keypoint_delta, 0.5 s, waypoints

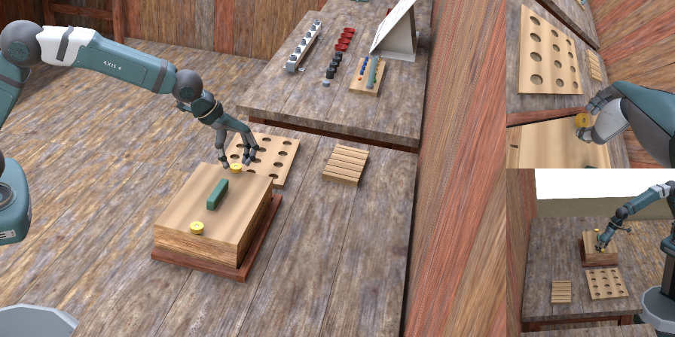R 0 747 1200, 12 96 -25, 91 0 42, 37, tips 15 21 124, 21 72 125, 4 73 125. Base. Camera 858, 3 54 84, 100 -6 0

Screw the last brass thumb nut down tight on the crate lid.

R500510500504500502496500498t500500500i499500500m500499500 B500500500
